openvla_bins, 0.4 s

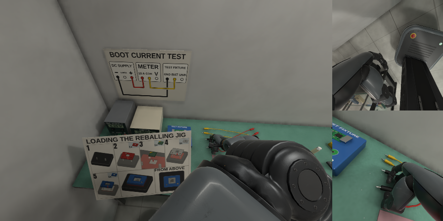R 271 219 731, -15 71 68, 22 -65 73, 11, tips 17 27 107, 26 65 108, 6 44 75, -13 40 67. L -200 653 366, 92 31 25, 38 -86 -34, 29, tips 17 -15 108, 27 -77 109, 6 -44 75, -13 -40 67. Base. Head -43 45. Camera 1446, 0 -71 -70

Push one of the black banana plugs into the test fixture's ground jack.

128 129 128 128 128 128 9 128 130 128 128 124 128 128 128 128 128 128 128 128 128 128 128 128 128 77 128 128 128 128 128 128 128 128 128 128 128 128 128 128 128 128 128
